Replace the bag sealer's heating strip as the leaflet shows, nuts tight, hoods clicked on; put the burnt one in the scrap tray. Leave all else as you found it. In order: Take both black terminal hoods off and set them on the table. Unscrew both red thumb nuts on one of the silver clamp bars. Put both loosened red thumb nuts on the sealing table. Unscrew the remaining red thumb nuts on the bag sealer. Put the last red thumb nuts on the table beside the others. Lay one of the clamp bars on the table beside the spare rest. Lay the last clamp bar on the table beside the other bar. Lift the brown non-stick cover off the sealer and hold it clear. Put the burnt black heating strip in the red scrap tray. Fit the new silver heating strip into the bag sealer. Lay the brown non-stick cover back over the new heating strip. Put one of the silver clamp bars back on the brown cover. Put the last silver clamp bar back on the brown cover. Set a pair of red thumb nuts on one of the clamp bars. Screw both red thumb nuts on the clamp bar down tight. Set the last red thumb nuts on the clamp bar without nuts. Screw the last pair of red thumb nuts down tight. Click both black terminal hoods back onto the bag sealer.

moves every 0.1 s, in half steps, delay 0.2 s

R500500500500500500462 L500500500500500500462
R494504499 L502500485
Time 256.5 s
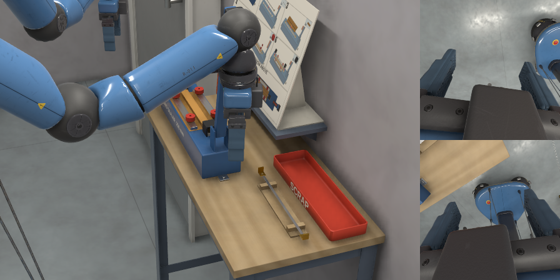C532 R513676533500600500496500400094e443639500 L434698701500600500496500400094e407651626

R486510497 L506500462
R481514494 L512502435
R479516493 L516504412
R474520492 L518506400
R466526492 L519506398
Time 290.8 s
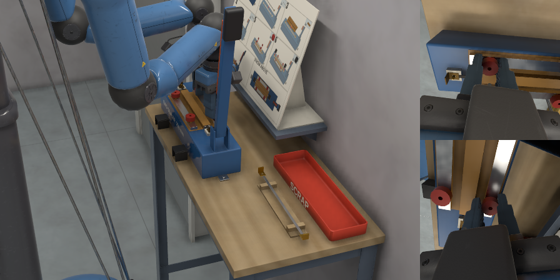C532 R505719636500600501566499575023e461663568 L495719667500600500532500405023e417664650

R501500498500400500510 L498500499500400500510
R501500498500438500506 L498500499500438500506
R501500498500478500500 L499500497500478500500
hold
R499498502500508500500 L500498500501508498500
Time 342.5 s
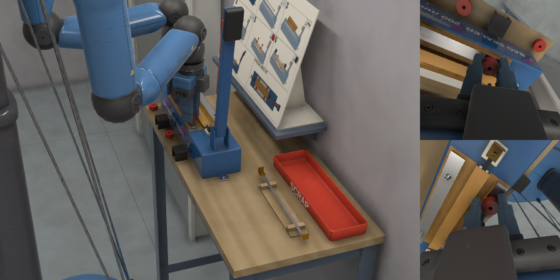C532 R489719631500600500457500410023e454665559 L479719661500600500443500582023e400666647

R498500499500394500500 L500498500500394500500
R498500499500394500500 L500498500500392500500
R498500499500392500500 L500498500500392500500
R498500499500392500500 L500498500500392500500
R498500499500394500500 L500498500500394500500
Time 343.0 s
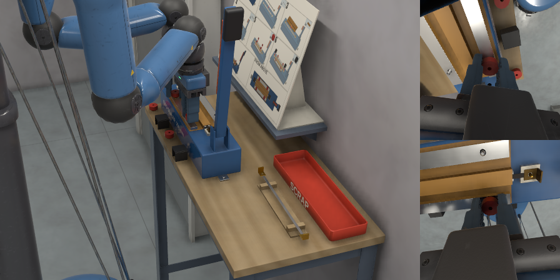C532 R489719631500600500546500411023e454665559 L479719661500600500400500504023e400666647

R498500499499394502500 L500498500500394500500
R498500499499392502500 L500498500500392500500
R499500497500392500500 L500498500500392500500
R499500497499392502500 L500498500500394500500
R499500497499394502500 L500498500500394500500
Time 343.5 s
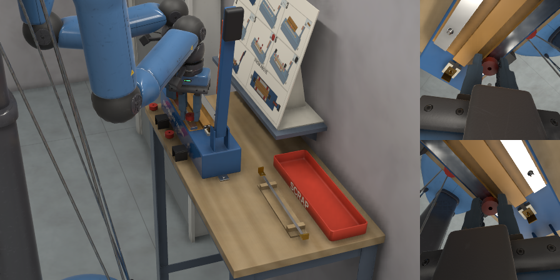C532 R489718631500600500600500493023e454665559 L479719661500600500444500417023e400666647

R499500497500394500500 L498498499500392500500
R501500498500392500500 L498498499500392500500
R501500498500392500500 L498498499500392500500
R501500498500394500500 L498498499500394500500
R501500498500400500510 L498498499500400500510
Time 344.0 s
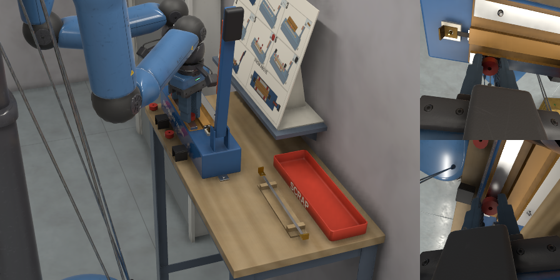C532 R489718631500600500566500575023e454665559 L479719662500600500532500405023e400666647

R500500500500438500506 L498498499500438500506
R500500500500478500500 L498498499500478500500
hold
hold
L500500500
